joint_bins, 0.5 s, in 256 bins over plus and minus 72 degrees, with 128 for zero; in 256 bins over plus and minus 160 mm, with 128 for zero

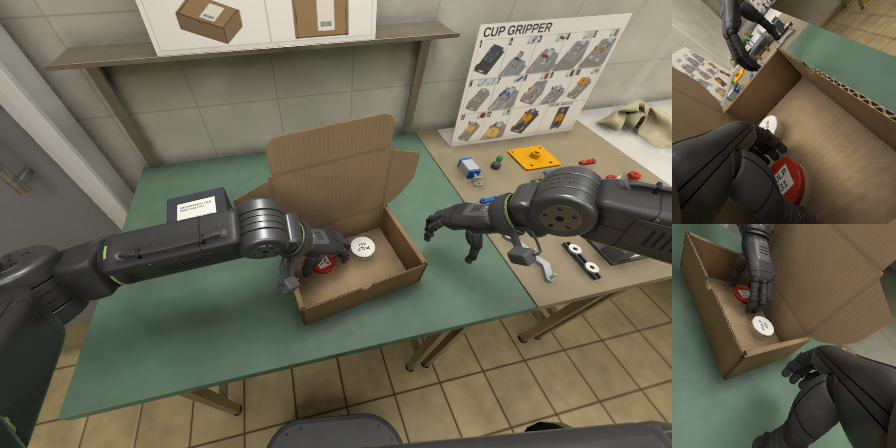R joints 110 81 -122 130 82 -42 5, 414 -240 922, -1 0 -100, 70 71 -1, 69, tips 13 -1 104, 18 80 105, 3 80 105, -11 80 102, -24 80 90. L joints 63 36 -80 120 53 -61 15, 422 -6 871, 9 5 -99, -38 93 1, 69, tips 13 2 105, 18 -79 106, 3 -80 106, -11 -80 102, -23 -79 90. Torso joints 691. Base. Camera 129 -7 1356, 63 -5 -77, -7 -100 0

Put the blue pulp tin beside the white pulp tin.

128 128 128 128 128 128 128 216 128 128 128 128 128 128 128 128 128 128 128 128 128 128 128 136 128 134 132 138 120 130 215 128 127 128 128 128 128 128 127 127 128 128 128 127 128 128 128 128 128 128
